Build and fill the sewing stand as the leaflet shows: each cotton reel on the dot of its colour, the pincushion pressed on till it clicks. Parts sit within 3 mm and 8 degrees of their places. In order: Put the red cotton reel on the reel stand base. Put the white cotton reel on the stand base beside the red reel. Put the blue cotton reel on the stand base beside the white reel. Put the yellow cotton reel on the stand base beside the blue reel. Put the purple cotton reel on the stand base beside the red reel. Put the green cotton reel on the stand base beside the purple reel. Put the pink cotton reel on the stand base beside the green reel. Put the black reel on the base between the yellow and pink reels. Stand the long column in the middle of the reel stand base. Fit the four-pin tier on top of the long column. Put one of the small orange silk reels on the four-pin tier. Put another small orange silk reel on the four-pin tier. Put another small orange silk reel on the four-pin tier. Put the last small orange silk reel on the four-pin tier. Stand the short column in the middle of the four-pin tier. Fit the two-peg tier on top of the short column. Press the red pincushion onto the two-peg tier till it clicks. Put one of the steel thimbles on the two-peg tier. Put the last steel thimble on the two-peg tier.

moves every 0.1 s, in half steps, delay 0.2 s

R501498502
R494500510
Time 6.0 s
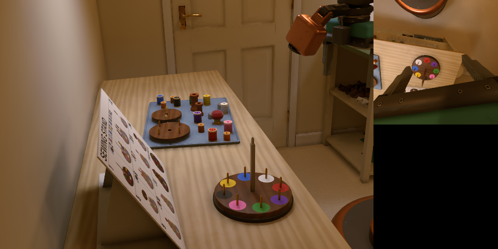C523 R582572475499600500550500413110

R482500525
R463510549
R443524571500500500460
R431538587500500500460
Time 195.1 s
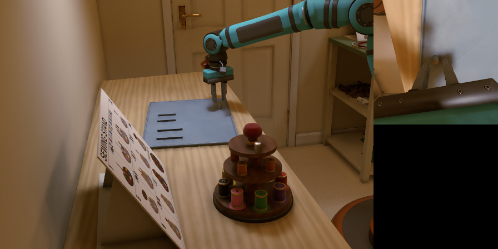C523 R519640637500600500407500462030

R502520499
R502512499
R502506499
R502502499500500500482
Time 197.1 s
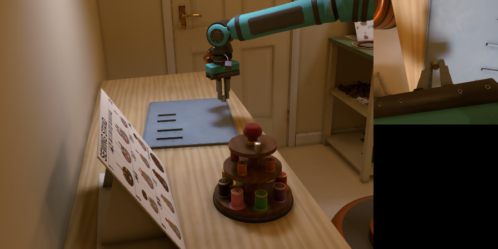C523 R521623600500600501407500462016

R508458371
R508458371
R510460370
R509460368
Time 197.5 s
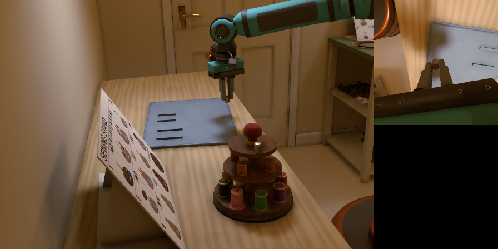C523 R522616577500600501407500462016

R509462368
R508462369
R508464369
R508464369
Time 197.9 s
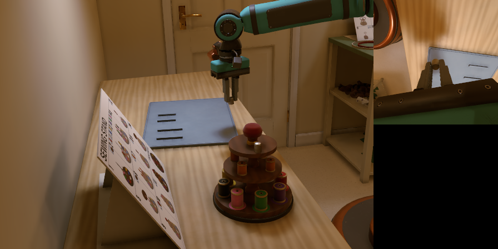C523 R524610555500600501407500462016

R509466368
R508468366
R508470366500500500500
R508472366
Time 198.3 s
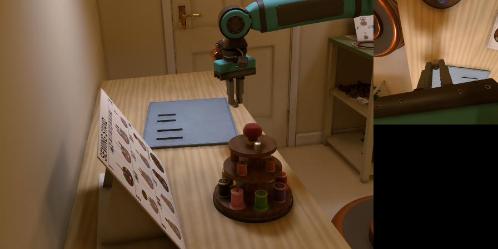C523 R525604532500600501407500462016

R508474366
R508478366
R508484366
R509496384
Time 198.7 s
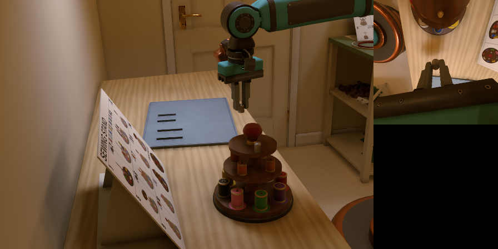C523 R526599509500600501407500462016

R505508411
R503514446
R502510474
hold
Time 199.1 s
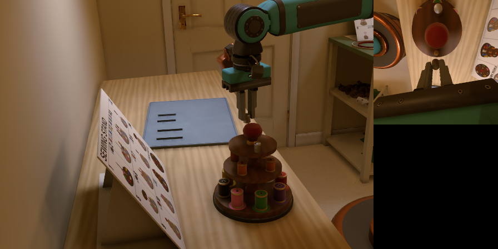C523 R527599490500600501407500462016

hold
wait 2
R501506502
R501516502
R501524502
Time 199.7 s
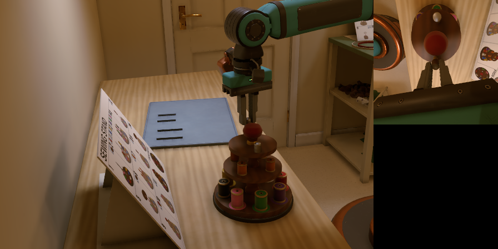C523 R527600488500600500407500462016

R503526501
R503522501
R503520501
hold
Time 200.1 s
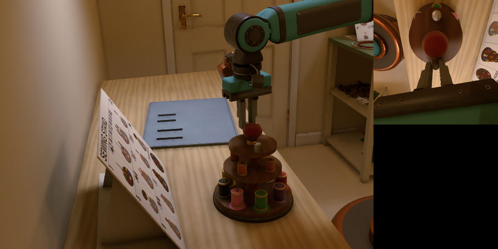C523 R527604488500600500407500462016

R502504499
hold
hold
R503498501499500498513
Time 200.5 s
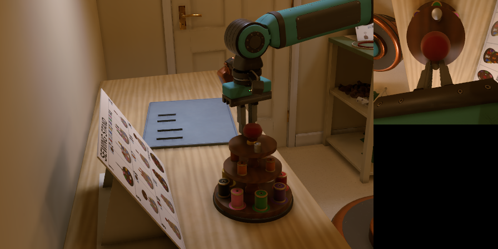C523 R527607488500600500407500462016

hold
hold
hold
R502486499
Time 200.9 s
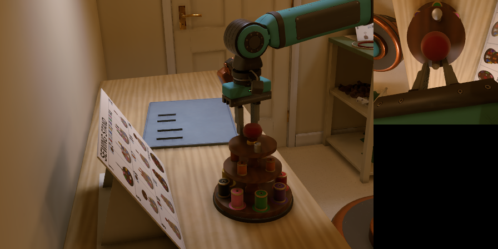C523 R527607488501600500407501462029

R502468499
R507438501
R516412505
R533396512501500502540
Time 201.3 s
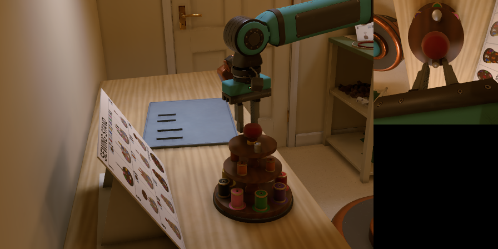C523 R527604488501600500407501462029

R551392516500500500540
R565402520500500500536
R572418521
R565446520
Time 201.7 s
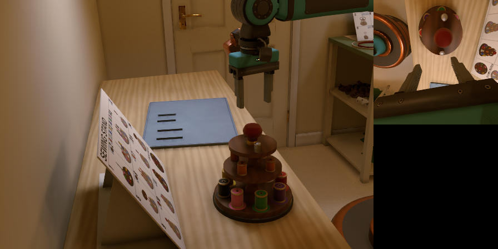C523 R533587490500600500407500462076

R549478515500500500500
R528500510
R514506504
hold
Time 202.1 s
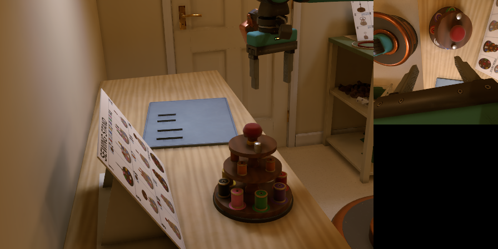C523 R543579493500600500407500462080

hold
hold
hold
hold
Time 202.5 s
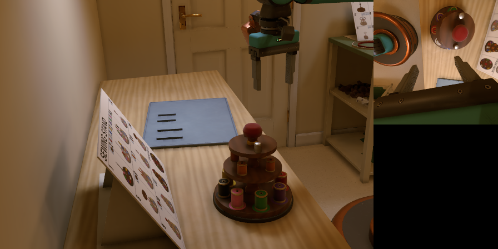C523 R544579494500600500407500462080

hold
hold
hold
hold
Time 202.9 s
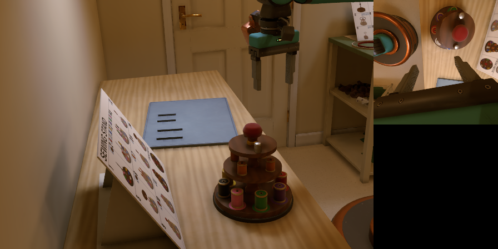C523 R544579494500600500407500462080

hold
hold
hold
hold
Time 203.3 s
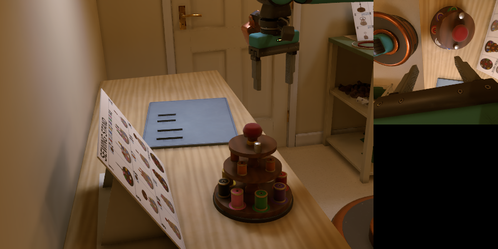C523 R544579494500600500407500462080

done
